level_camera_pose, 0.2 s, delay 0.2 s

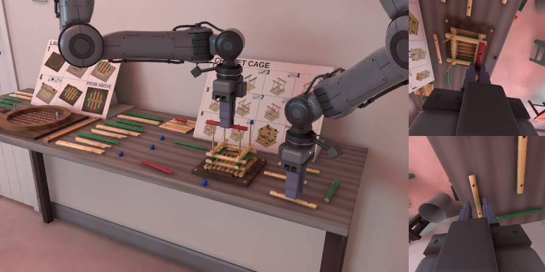R 227 468 806, 0 100 0, 56 1 83, 28. L 65 344 952, 0 100 0, -45 0 -90, 12. Base. Camera 501, 0 38 93, 100 -1 0
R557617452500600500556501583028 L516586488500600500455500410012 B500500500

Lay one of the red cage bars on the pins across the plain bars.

R557617452500600500556500583028 L516586488500600500455500411000
